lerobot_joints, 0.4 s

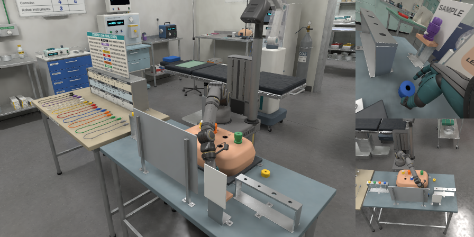R joints -33 56 -1 64 38 25 -20, 554 400 32, -17 30 -94, 87 50 0, 34, tips 13 7 104, 13 71 105, 6 37 62. Torso joints 472. Base. Camera 1272 984 757, -60 -69 -40, -74 67 -4
{"j1.pos": -33.1, "j2.pos": 56.1, "j3.pos": -1.0, "j4.pos": 64.0, "j5.pos": 37.5, "j6.pos": 24.9, "j7.pos": -20.0, "grip.pos": 42, "thumb_x.pos": 12.9, "thumb_y.pos": 7.3, "thumb_z.pos": 104.2, "index_x.pos": 13.1, "index_y.pos": 70.8, "index_z.pos": 105.0, "middle_x.pos": 5.7, "middle_y.pos": 36.6, "middle_z.pos": 61.9, "t1.pos": 472.2, "forward.pos": 0.0, "left.pos": 0.0, "turn_left.pos": 0.0}

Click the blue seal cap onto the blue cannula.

{"j1.pos": -33.1, "j2.pos": 57.7, "j3.pos": -0.1, "j4.pos": 64.0, "j5.pos": 37.8, "j6.pos": 23.3, "j7.pos": -20.7, "grip.pos": 28, "thumb_x.pos": 13.0, "thumb_y.pos": 14.8, "thumb_z.pos": 104.2, "index_x.pos": 13.1, "index_y.pos": 61.9, "index_z.pos": 105.0, "middle_x.pos": 5.7, "middle_y.pos": 36.7, "middle_z.pos": 61.5, "t1.pos": 472.2, "forward.pos": 0.0, "left.pos": -0.2, "turn_left.pos": 0.0}
